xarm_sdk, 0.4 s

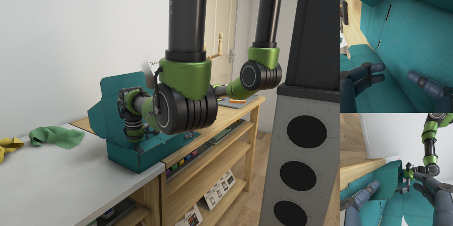R 334 -165 70, -4 99 -11, 0 11 99, 69, tips 0 -44 144, 12 43 145, -12 43 145. L 430 -15 23, 31 -60 -74, -33 66 -67, 40, tips 0 28 129, 12 -29 131, -12 -29 130. Base. Camera -161 576 436, 58 -75 -32, -79 -61 -1
right.set_servo_cartesian([333.9, -164.8, 70.4, 96.2, 0.0, -177.5])
right.set_gripper_position(468)
right.move_thumb(0.0, -43.9, 144.0)
right.move_index(11.5, 42.7, 145.4)
right.move_middle(-11.5, 42.6, 145.0)
left.set_servo_cartesian([430.4, -14.8, 23.1, -137.8, 0.2, -153.2])
left.set_gripper_position(269)
left.move_thumb(0.0, 28.3, 129.1)
left.move_index(11.5, -28.8, 130.7)
left.move_middle(-11.5, -28.8, 130.4)
base.move(0.0, 0.0, 0.0)

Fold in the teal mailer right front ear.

right.set_servo_cartesian([368.0, -115.5, 64.4, 97.9, 0.0, -179.9])
right.set_gripper_position(471)
right.move_thumb(0.0, -44.0, 144.6)
right.move_index(11.5, 42.9, 144.7)
left.set_servo_cartesian([428.8, -14.3, 13.8, -137.1, 0.0, -153.4])
left.set_gripper_position(397)
left.move_thumb(0.0, 50.6, 134.1)
left.move_index(11.5, -29.1, 130.8)
left.move_middle(-11.5, -28.9, 130.3)
base.move(0.1, 0.0, 0.0)
